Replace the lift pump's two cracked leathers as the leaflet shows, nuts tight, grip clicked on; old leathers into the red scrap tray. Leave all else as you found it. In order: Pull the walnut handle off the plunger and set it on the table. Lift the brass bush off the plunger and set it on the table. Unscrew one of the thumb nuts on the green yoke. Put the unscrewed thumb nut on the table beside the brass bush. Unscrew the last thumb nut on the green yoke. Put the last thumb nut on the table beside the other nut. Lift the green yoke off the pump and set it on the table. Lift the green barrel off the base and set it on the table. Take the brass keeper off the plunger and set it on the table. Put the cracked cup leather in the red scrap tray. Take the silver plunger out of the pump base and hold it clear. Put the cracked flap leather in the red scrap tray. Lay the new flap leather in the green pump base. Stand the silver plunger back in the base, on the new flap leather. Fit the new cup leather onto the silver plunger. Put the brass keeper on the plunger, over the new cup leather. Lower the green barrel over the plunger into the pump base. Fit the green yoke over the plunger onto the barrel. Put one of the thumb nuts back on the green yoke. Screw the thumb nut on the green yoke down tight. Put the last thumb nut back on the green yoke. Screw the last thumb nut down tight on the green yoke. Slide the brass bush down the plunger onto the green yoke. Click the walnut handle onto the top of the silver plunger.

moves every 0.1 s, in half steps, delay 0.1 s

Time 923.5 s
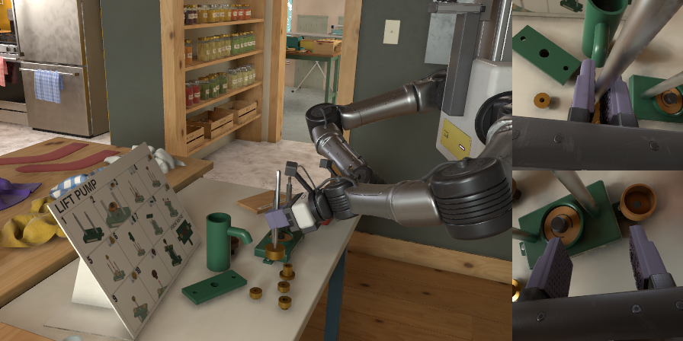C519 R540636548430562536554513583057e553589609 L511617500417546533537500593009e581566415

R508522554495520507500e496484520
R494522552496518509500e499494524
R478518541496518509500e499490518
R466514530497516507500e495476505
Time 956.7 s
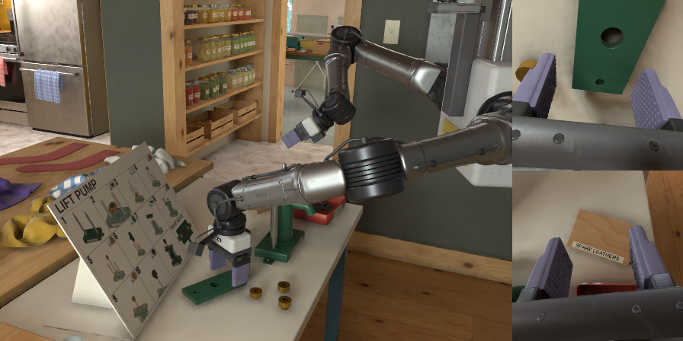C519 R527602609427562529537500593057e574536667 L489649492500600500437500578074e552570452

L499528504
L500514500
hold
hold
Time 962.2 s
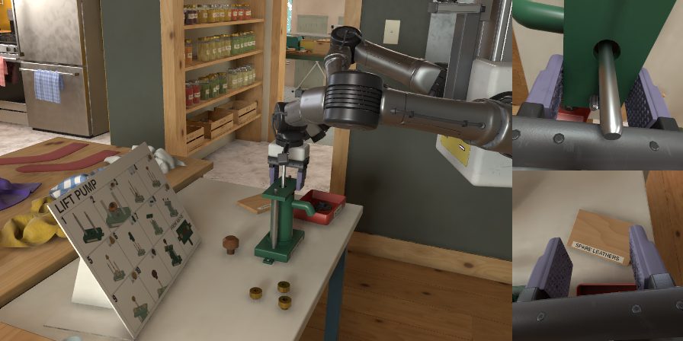C519 R527602609427562529537500593057e574537667 L523616548500600500407500538060e546544474

hold
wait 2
L500500500500500500514
hold
hold
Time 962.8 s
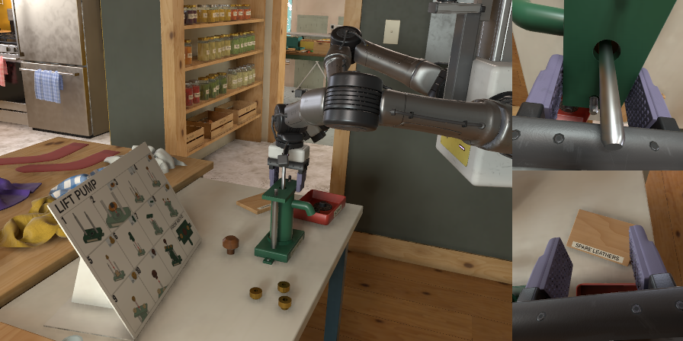C519 R527602609427562529537500593057e574537667 L523616548500600500407500537060e546545474

hold
hold
hold
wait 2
L500478500
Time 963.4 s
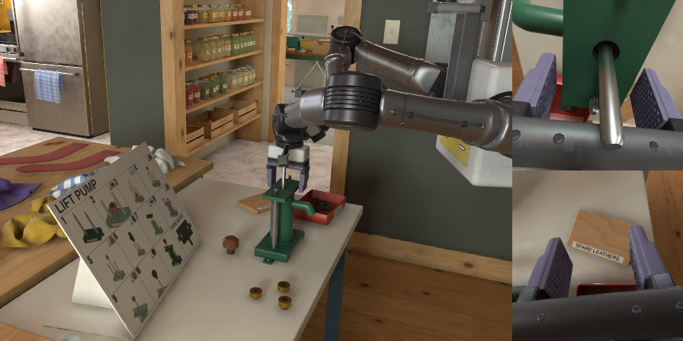C519 R527602609427562529537500593057e574537667 L523616548500600500407500537074e546545474

L498454500
L496426497e511454494
L497414495500498500465
L497414483498490500500
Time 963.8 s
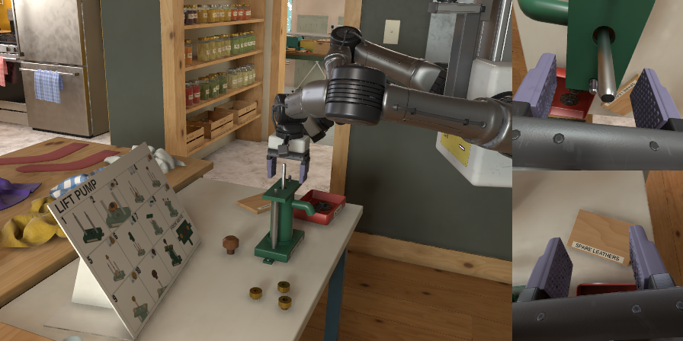C519 R527602609427562529537500593057e574537667 L523608548500600500407500537074e547540473

L496430467498480500500
L496458446500468500500
L495490430500458500500e521486441
L495524418500448500500e523498433
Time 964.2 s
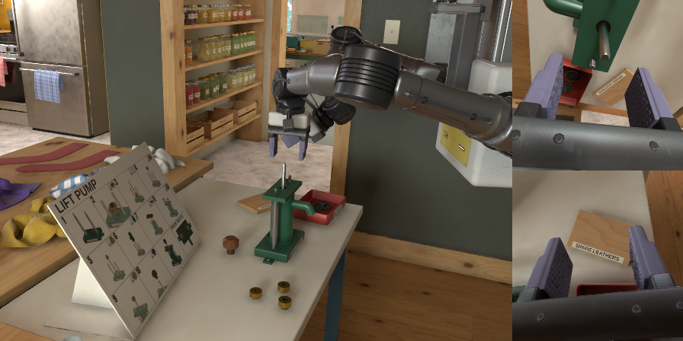C519 R527602609427562529537500593057e574537667 L522593542500600500403500524058e551532466

L494546411500440500500e521514433
L496562412500436498500e521526435
L498570416500436500500e519528441
L496576422500436500500e518532446
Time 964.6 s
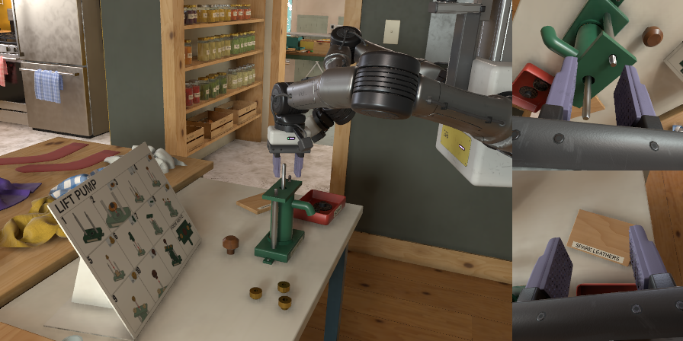C519 R527602609427562529537500593057e574537667 L521601524500600500401500483039e555534452

L498578426500436500500e517534452
L497582428500436500500e516536456
L497584428500436500500e516538460
L499584433500438500500e515540464
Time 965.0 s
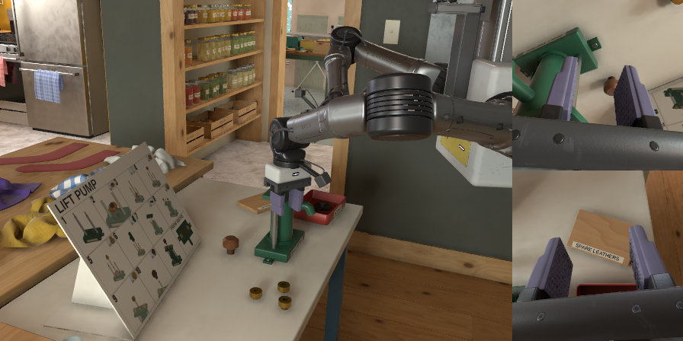C519 R527602609427562529537500593057e574537667 L521618508500600500420500440039e559541442

L498586436500438500500e515548466
L499588441500442500500e514564468
L498586447500448500500e513562474
L499572461500466500500e507546487
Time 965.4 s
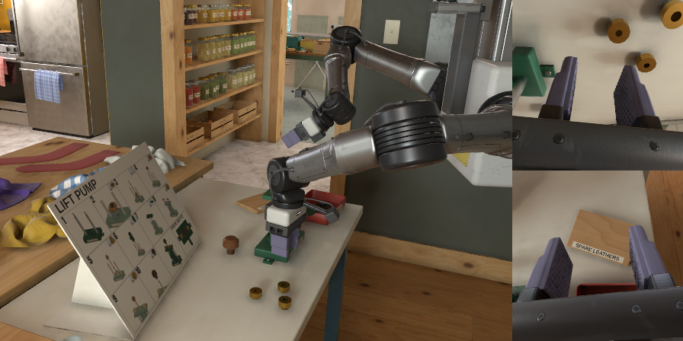C519 R527602609427562529537500593057e574537667 L520636494500600500454500411039e562552435

L500550480500484502500e501532496
L500526492e500518500
L498510498e500506500
L500502500500500500500
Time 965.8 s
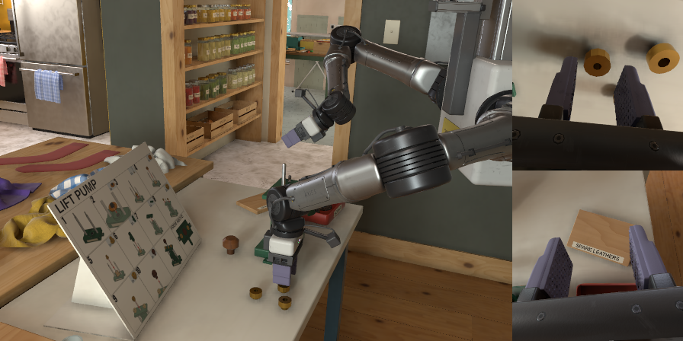C519 R527602609427562529537500593057e574536667 L520648489500600500469500405039e563559433

L500498500
L500502500
L500516502
L502530502
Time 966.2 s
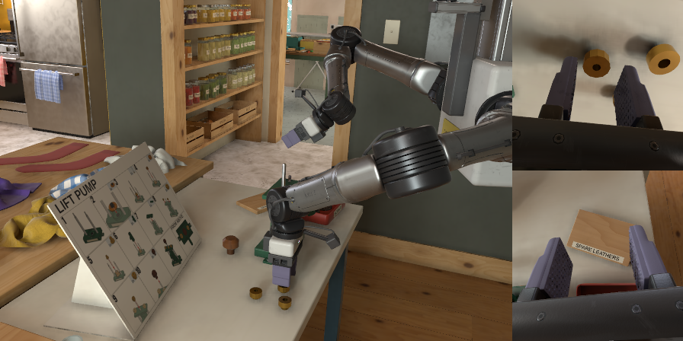C519 R527602609427562529537500593057e574536667 L520648488500600500469500405039e563559433

L502532502
L500524500
L500514500
hold
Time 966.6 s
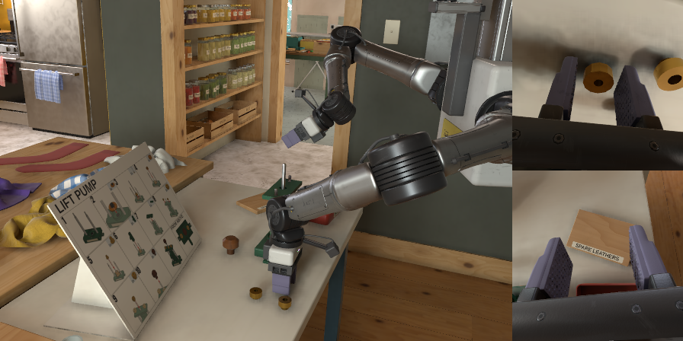C519 R527602609427562529537500593057e574536667 L520654489500600500469500405039e562563434

hold
L500500500500500500461
hold
hold
hold
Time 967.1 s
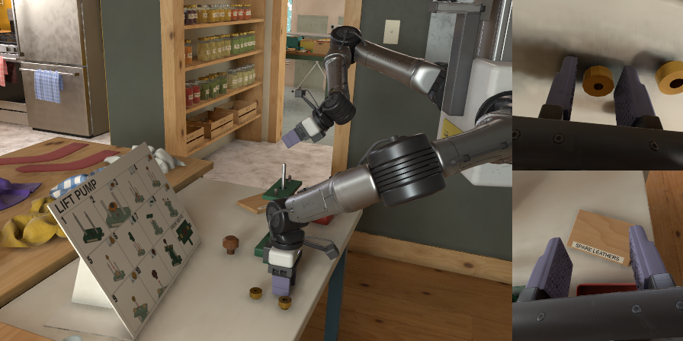C519 R527602609427562529537500593057e574536667 L520654489500600500469500405036e562563434

hold
hold
hold
hold
L500480500
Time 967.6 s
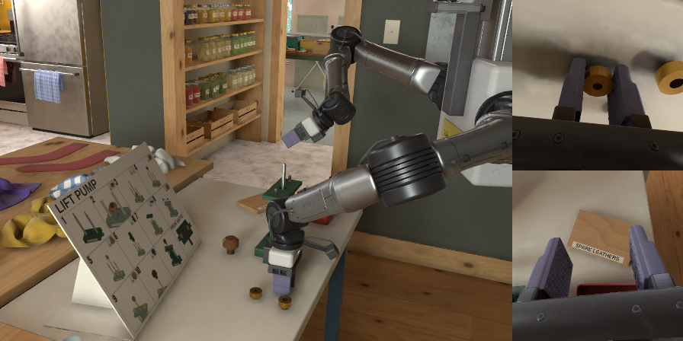C519 R527602609427562529537500593057e574536667 L520654489500600500469500405025e562563434

L502456502500496500500
Re500502500 L509434516500484500500e505460493
L520422534500468500500e502454498
L531420553500452500500e497458507
